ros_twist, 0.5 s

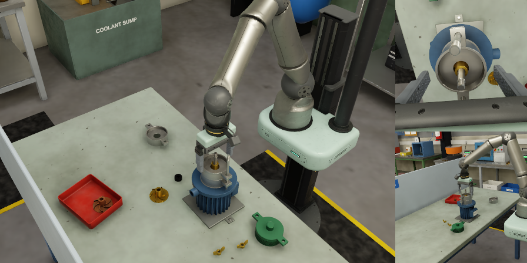R 495 65 209, 0 0 -100, 100 -5 0, 104. Base. Camera 1121 710 1117, -49 -57 -66, -76 65 1

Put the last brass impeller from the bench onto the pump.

twist: {linear: {x: 0.049, y: -0.059, z: 0.171}, angular: {x: 0.00, y: 0.00, z: 0.00}}
gripper: {position: 0.104}
cmd_vel: {linear: {x: 0.000, y: 0.000}, angular: {z: 0.000}}
